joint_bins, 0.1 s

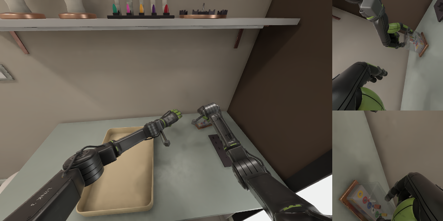R joints 42 21 -17 69 5 -64 -14, 664 -364 63, 12 -51 -85, 97 23 0, 21, tips 14 21 124, 15 68 125, 6 45 63, -10 42 56, -22 42 51. L joints 62 2 -82 53 -165 7 -162, 661 -142 76, 66 -23 -71, -23 84 -49, 96, tips 15 12 123, 21 -106 124, 4 -106 125, -13 -107 122, -28 -104 102. Torso joints 448. Base. Head -8 38. Camera 110 -14 609, 77 -11 -62, -14 -99 0

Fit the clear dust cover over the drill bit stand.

129 128 129 125 132 129 127 16 128 128 128 128 128 128 128 128 128 128 128 128 128 128 128 128 128 128 128 128 128 128 255 128 128 128 128 128 128 128 128 128 128 128 128 128 128 128 128 128 128 128 128 128
